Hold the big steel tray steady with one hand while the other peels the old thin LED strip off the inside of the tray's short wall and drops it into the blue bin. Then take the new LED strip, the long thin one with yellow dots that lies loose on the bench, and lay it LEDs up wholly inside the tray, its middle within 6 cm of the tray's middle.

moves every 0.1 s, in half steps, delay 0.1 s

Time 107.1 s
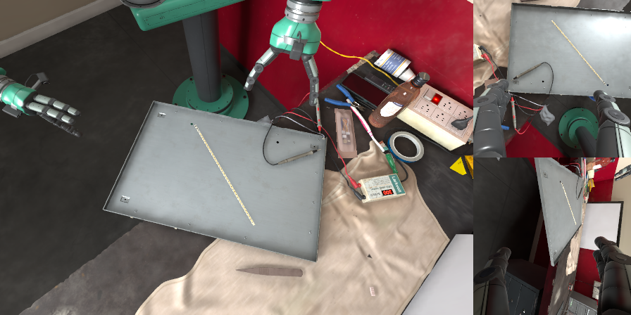C566 R398633332581550470547413483126t500425645i512574647m488574647e346549393 L529603338492594467403500522126t500575646i512426646m488426646e529513420

done
